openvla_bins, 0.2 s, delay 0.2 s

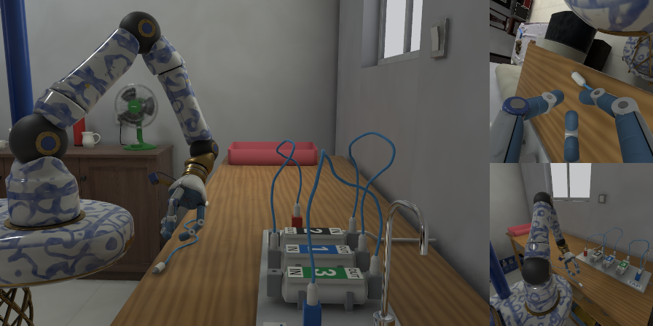R -156 151 963, -20 73 -66, 20 69 70, 23, tips 0 -19 147, 17 10 146, -17 10 147. Base. Camera 384, -1 -98 -17

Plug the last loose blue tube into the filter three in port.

128 128 128 128 128 128 43 128 128 128 128 128 128 128 128 128 128 128 128
